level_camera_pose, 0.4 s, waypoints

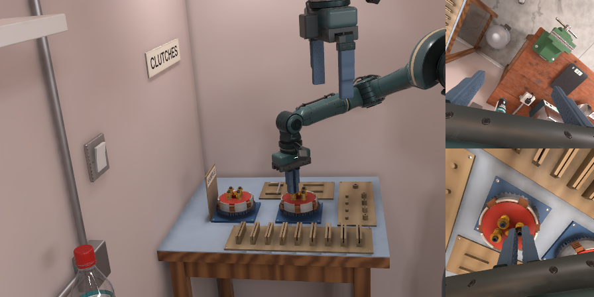R 153 639 1491, 0 100 0, -87 0 -50, 9. L 159 186 850, 0 100 0, 18 0 -98, 110. Base. Camera 724, -3 31 95, 100 9 0
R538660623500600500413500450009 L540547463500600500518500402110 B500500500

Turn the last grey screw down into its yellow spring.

R538660623500600500407500536019
